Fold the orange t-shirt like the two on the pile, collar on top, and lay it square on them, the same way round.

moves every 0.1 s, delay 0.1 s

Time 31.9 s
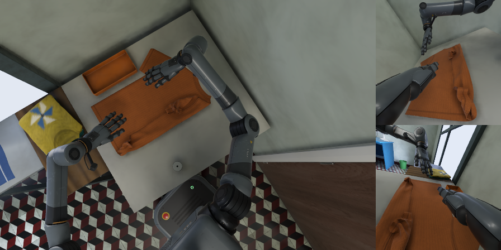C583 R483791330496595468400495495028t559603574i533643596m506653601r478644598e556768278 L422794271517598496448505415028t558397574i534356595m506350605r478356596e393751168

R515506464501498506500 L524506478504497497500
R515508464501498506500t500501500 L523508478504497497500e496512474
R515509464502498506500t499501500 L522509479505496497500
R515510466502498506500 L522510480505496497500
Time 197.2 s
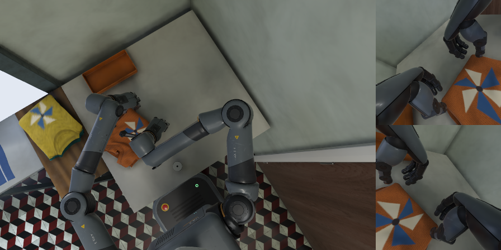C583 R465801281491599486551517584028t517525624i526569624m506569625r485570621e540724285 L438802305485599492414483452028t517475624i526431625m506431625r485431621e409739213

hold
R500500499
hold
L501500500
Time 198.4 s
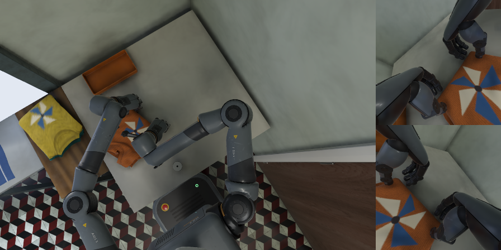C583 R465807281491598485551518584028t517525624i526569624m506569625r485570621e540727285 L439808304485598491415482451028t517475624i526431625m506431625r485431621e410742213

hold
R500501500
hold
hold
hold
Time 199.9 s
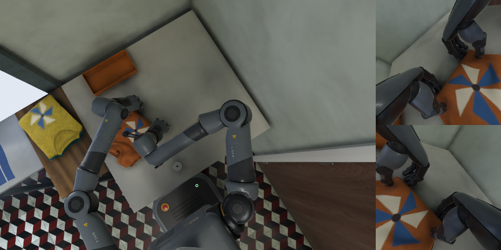C583 R465810281490598485551518584028t517524624i526569624m506569625r485570621e540728285 L439812304485598491415482451027t517475624i526431625m506431625r485431621e410744213

L500503500
R500503500i500500501 L500504500
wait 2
Rt501500499 Lt500499500i500500501m500501500r500504500
Lt501495500i500502500m500502500r501506500
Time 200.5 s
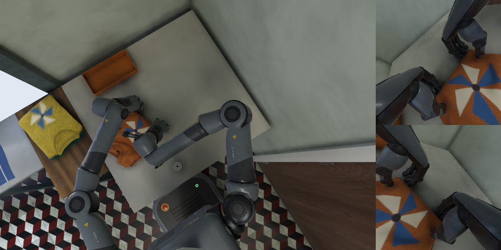C583 R465810281490598485551518584028t517524624i525568625m506569625r485570621e540728285 L439812304485598491415483451028t517476623i525432624m506431625r485431621e411744213

Lt501491498i500504499m500503499
Ri500501500 Lt501492499m500503499r500503500
Lt500496500i500502500r500502500
Ri500502500 Lt500500501
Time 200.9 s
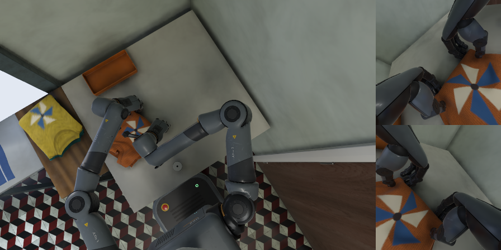C583 R465810281490598485551517584028t517524623i525568625m506569625r485570621e539729285 L439812304485598491415483451020t517471622i525435624m506434624r486437621e411744213

Rt500501501 Lr500502500
Ri500498500m500497500r500497500 Lt500496499i500502500m500502500r500502500
Rt500503501i500496500m500495500r500495500 Lt501484495i499509498m500505499
Rt500505500m500495500r500495500 Lt503470488i499516494m500509497r500501500
R500502500t500506500i500495500m500495500r500494500 L500502500t505465483i498519492m500511496r500502500
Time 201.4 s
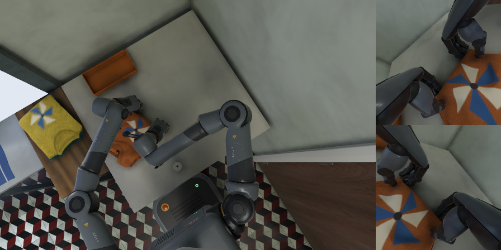C583 R465810281490598485551518584024t517525624i525566625m506565625r486566621e539729285 L439812304485598491415482451009t517465621i525440623m506438623r486439621e411744213

Rt500506500i500496500m500495500r500494500 Lt504472486i499517493m500509497r500502500
Rt500506500i500495500m500495500r501494500 Lm500509497r500503500
Rt500507499i500495500m500494500r501494500 L500503500t504473486i498518493m500510497
R501503500t500503499i499495500m500494500r501494500 L500503500t504472485i498520492m500511496r500503500
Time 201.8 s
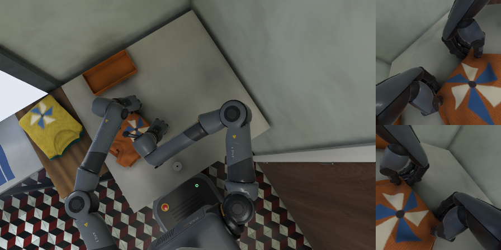C583 R465810281490598485551518584016t516528625i525562625m506560625r486559621e539729285 L439812304485598491415482451002t517459620i525441623m506440623r486442621e411744213

Ri499494500m500494500r501494500 Lr500503500
R500502500i499494499m500494499r501494500 Lt505471485i498521491m500512495r500503500
Ri499493499m500493499r501494499
Ri499493499m500493499 Li498522490m500512495
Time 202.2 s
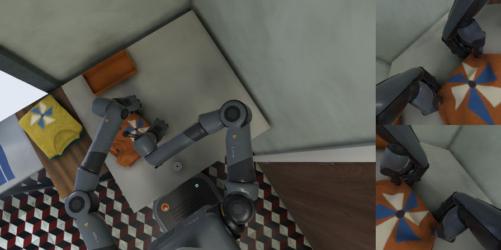C583 R465810281490598485551518584011t517528624i524556625m506554625r487551621e540729285 L439812304485598491415482451001t517459620i525441624m506441624r487445621e411744213

Rr500497500 Lt505470484m500513495r500501500
R501503500i499494499 Lr500501500
Rt501512497i500495498m500497498
R500502500t503528491i499487494m500492496 Lt505469483i498523490m500513494r500501500
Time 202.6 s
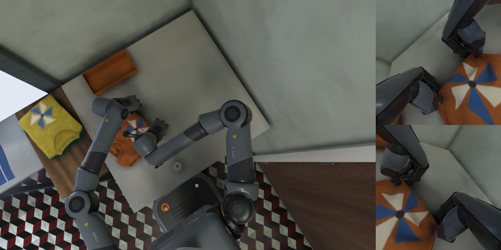C583 R465811281490598485551518584007t517527624i524552625m506549625r487548621e540729285 L439812304485598491415482451001t517459621i525441624m506441625r487447621e411744213

Rt505541482i498480489m500488493 L500503500
R500503500t506542479i498478488m500488493 Lm500514494r500501500
Rt506541479m500487493 Li498523489r500501500
Rt506541480i498477489 Lt505468483
R501502501t506541479i498477488 Li498524489r500501500
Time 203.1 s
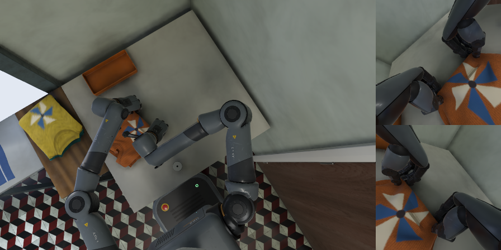C583 R465810281490598485551518584001t516532623i524550624m506549625r487547621e540729285 L439812304485598491415482451001t517459621i525442625m506442625r487448621e411744213

Rt506542479i498476488
R500503500i498476487 Lt505468482m500514493
L500503500t505467482m500515493r500501500
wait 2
Li498525489
R501502500
L499503500i498525488r500501500
R500503500t506542479 Lt505466481m500515493
hold
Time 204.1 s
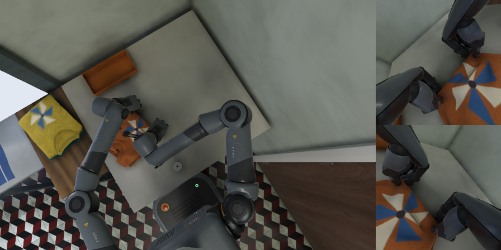C583 R465810281490598485551518584001t516532623i524550625m506550625r487547621e540728285 L439812304485598491415482451001t517459622i524442625m506442625r487450621e411744213

hold
Li498525488
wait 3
R499496498 L498497498
R498491496 L497491496
R496487495501500499500 L496487495m500515493
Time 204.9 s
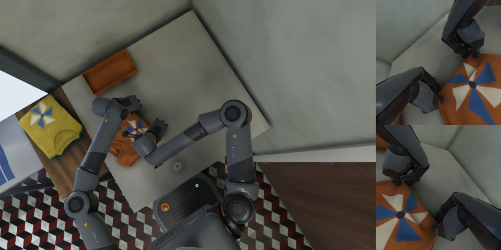C583 R465809281490598485551518584001t516532624i524550625m506550626r487547621e540728285 L439811303485598491415482451000t517459622i524442625m506442625r487450621e410743213

R496484495i498475487 L496484494501500499500
R496483494501500499500 L496483494m500515493
R496482494501500499500t506542479 L496482495501500499500
R495482495501500499500 L496481495501500499500
